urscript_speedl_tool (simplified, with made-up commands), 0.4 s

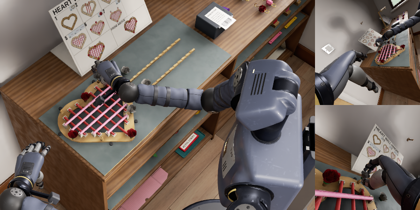R -144 1555 1176, -31 83 46, -46 -55 69, 23, tips 15 27 124, 24 65 126, 6 64 125, -10 42 56, -22 42 51. L -271 1374 685, 8 91 40, -8 40 -91, 96, tips 15 12 123, 21 -106 124, 4 -106 125, -13 -107 122, -28 -104 102. Camera 1621, 5 83 56, 100 -5 0

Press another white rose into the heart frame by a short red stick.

right: speedl(in_tool([0.004, -0.011, 0.020, 0.00, 0.00, 0.00]), a=5)
right: rq_move(235)
right: set_thumb([0.000, 0.000, 0.000])
right: set_index([0.000, 0.000, 0.000])
right: set_middle([0.000, 0.000, 0.000])
right: set_ring([0.000, 0.000, 0.000])
right: set_little([0.000, 0.000, 0.000])
left: speedl(in_tool([0.000, 0.000, 0.000, 0.00, 0.00, 0.00]), a=5)
left: rq_move(0)
left: set_thumb([0.000, 0.000, 0.000])
left: set_index([0.000, 0.000, 0.000])
left: set_middle([0.000, 0.000, 0.000])
left: set_ring([0.000, 0.000, 0.000])
left: set_little([0.000, 0.000, 0.000])
